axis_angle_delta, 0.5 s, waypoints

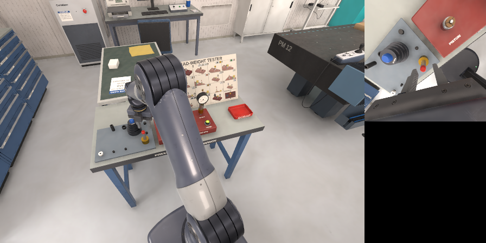R 584 29 932, 1 0 -100, -60 -80 -1, 40. Camera 12 117 1552, 60 -32 -73, -47 -88 0

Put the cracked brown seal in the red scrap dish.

position: 1.4 -10.4 0.0; rotation: 0.01 0.00 -1.00 10.7
